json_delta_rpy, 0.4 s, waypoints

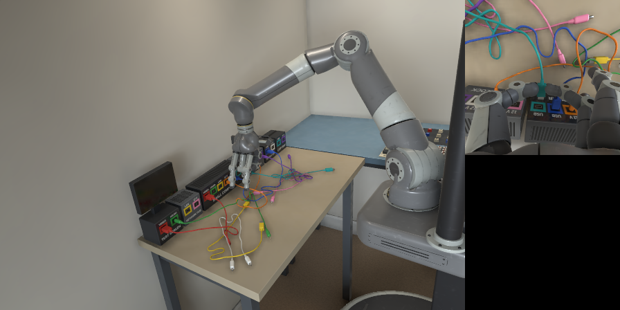R 615 47 60, -1 2 -100, -17 99 2, 10, tips 0 -19 157, 30 94 176, 0 14 160, -30 94 176. Base. Camera -143 940 653, 63 -67 -40, -76 -64 -13

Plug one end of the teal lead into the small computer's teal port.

{"arm": {"position": {"x": 9.4, "y": 0.0, "z": -4.7}, "rotation": {"roll": 0.0, "pitch": -0.6, "yaw": 0.2}, "grip": 0.00, "thumb": {"thumb_x": 0.0, "thumb_y": 18.9, "thumb_z": -11.2}, "index": {"index_x": 0.0, "index_y": 0.1, "index_z": -0.1}, "middle": {"middle_x": 0.0, "middle_y": -30.1, "middle_z": -20.7}, "ring": {"ring_x": 0.0, "ring_y": 0.1, "ring_z": -0.1}}, "base": {"forward": 0.1, "left": 0.0, "turn_left": 0.0}}
